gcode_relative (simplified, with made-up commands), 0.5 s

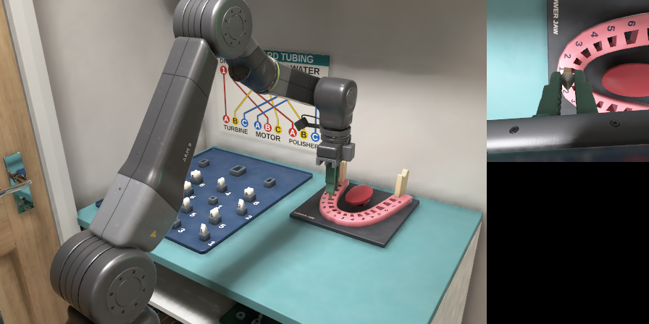R 644 -97 104, -1 0 -100, 99 12 -1, 14. Base. Camera -256 -512 595, 73 55 -40, 59 -81 -4

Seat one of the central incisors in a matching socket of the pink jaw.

G91 G1 X8.1 Y-30.3 Z-18.1 A-0.2 B0.0 C1.1 S0.0
